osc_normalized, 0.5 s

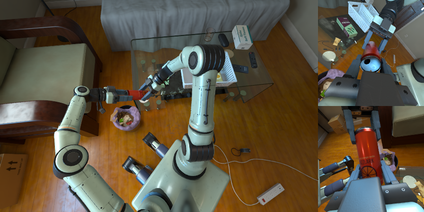R 316 -260 650, 30 76 -58, 86 -47 -18, 56. L 359 -197 691, -49 -71 -51, -86 29 43, 56. Camera 18 -45 1339, 23 -30 -93, -79 -62 0

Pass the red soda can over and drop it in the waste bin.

[-0.006, -0.021, 0.019, -0.008, -0.006, -0.003, -0.81, 0.000, 0.000, 0.000, 0.000, 0.000, 0.000, -0.13]
